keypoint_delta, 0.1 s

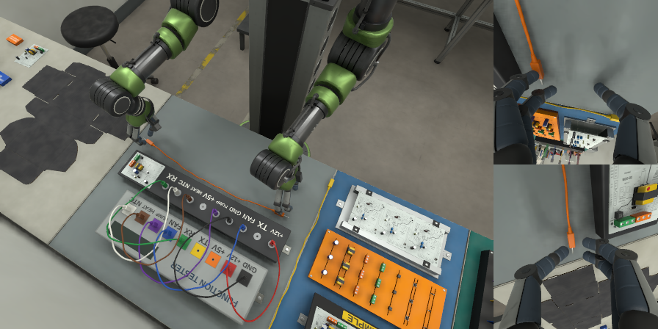R -347 748 453, -20 97 -12, -57 -21 -80, 20, tips 0 -19 146, 12 18 147, -12 18 146. L 130 774 249, 21 94 -25, 45 13 88, 68, tips 0 36 145, 12 -61 146, -12 -36 147. Base. Camera 796, -1 91 42, 100 1 0

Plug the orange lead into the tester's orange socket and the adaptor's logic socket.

R500500500503501503498499496t500500500i500500500m500500500 L499490496486503486494499503t500493499i500512502m500504499
